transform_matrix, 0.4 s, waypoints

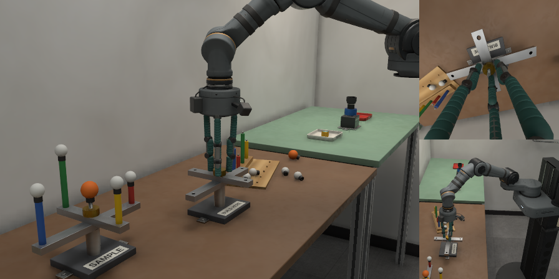R 642 108 917, 0 1 -100, -18 98 1, 38. Base. Camera 327 1143 1253, 30 -92 -24, -95 -31 0
matrix: -0.985 -0.175 0.000 0.642 -0.175 0.985 0.009 0.108 -0.001 0.008 -1.000 0.917; gripper: 0.038
base: 0.000 0.000 0.000

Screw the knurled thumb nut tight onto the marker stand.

matrix: -0.668 -0.745 -0.005 0.642 -0.745 0.667 0.005 0.108 -0.001 0.007 -1.000 0.916; gripper: 0.025
